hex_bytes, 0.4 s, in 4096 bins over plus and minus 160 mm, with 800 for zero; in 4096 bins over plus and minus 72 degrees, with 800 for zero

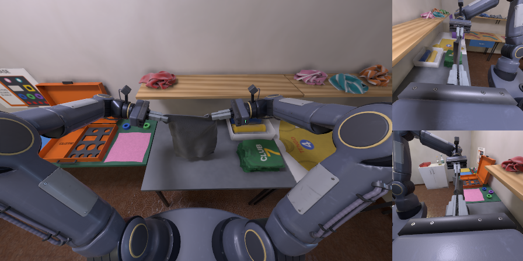R 76 357 399, -97 22 -2, -2 -1 100, 4. L -127 364 397, 96 29 2, 2 0 -100, 3. Base. Head 0 48. Camera 774, 0 74 67, 100 0 0

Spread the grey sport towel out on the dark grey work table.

7CC55183780B7C27FDFFF7C1AB17F380F7DF7FCFFF800800800800800
